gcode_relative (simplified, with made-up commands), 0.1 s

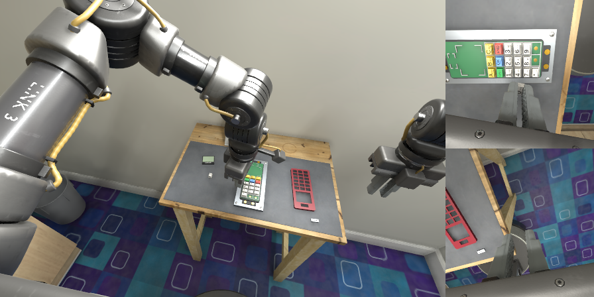R 447 -318 111, 0 0 -100, -13 -99 0, 18. L 455 18 53, 0 0 -100, -96 29 0, 8. Base. Camera 129 12 540, 67 11 -73, 17 -99 0

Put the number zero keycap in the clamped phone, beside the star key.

T2 G91 G1 X-6.4 Y-7.5 Z-0.6 A0.0 B0.0 C3.0 S6.0
